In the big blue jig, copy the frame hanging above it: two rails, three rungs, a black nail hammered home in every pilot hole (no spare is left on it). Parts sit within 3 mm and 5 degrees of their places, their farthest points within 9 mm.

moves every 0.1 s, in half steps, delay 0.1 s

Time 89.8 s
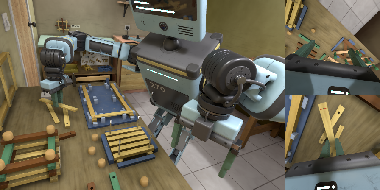C527 R415611424500600499475499403018e411554503 L536579327500600500577500436110e609545340

R542498539502462499500e502496533
R542498539500462500500e503494532
R542500539500464500500
R542500539502464499500
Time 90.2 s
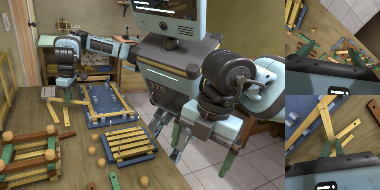C527 R424610433499600500502500400018e411554510 L536579327500600500577500436110e609546340

R541500537502462499500
R541502537499462498500
R544502537499464498500
R544500537502464499500
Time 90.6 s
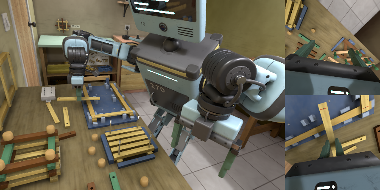C527 R433611441500600499530499405018e412555516 L536579327500600500577500436110e609546340

R542500539502464499500
R539500534500466500500e505496521
R535500532500468500500
R527500525500474500500
